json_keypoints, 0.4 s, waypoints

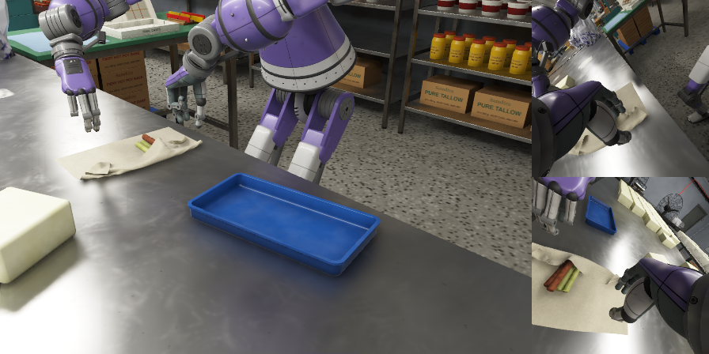R 524 -63 84, 1 0 -100, 30 95 0, 37, tips 15 21 124, 24 73 126, 7 72 125, -10 40 66. L 353 74 84, 1 1 -100, -3 100 1, 37, tips 15 -21 124, 24 -72 125, 6 -73 126, -10 -40 66. Base. Camera 944 931 466, -62 -64 -46, -72 69 0
{"right": {"points": [523.8, -63.1, 204.3, 516.0, -90.2, 84.2, 533.0, -36.1, 84.3], "thumb": [15.4, 20.8, 124.2], "index": [23.9, 72.7, 125.9], "middle": [6.7, 72.4, 125.4], "ring": [-10.1, 40.1, 65.9]}, "left": {"points": [352.0, 73.6, 204.2, 352.6, 102.8, 84.4, 354.2, 46.0, 84.0], "thumb": [14.9, -20.5, 124.3], "index": [24.1, -72.0, 124.9], "middle": [6.5, -72.6, 125.5], "ring": [-10.0, -40.1, 65.9]}, "base": [0.0, 0.0, 0.000]}

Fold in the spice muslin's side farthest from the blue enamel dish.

{"right": {"points": [425.4, -117.3, 202.6, 408.9, -141.1, 82.7, 441.4, -93.8, 82.6], "thumb": [15.3, 20.9, 124.3], "index": [23.9, 72.8, 125.9], "middle": [6.8, 72.5, 125.5], "ring": [-10.1, 39.8, 66.1]}, "left": {"points": [456.5, 40.6, 206.8, 442.7, 66.3, 86.9, 471.7, 16.6, 86.7], "thumb": [14.9, -20.6, 124.3], "ring": [-9.9, -39.8, 66.1]}}
